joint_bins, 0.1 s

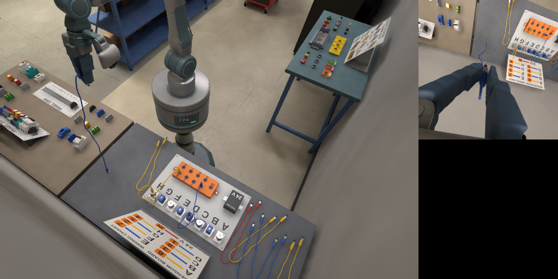R joints 56 -3 94 3 74 -11, 294 -376 639, 17 -17 -97, 72 70 0, 12. Torso joints 400. Base. Camera 1019 -147 1254, -52 18 -84, 25 97 5

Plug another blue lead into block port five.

132 129 131 130 125 123 1 128 128 128 128
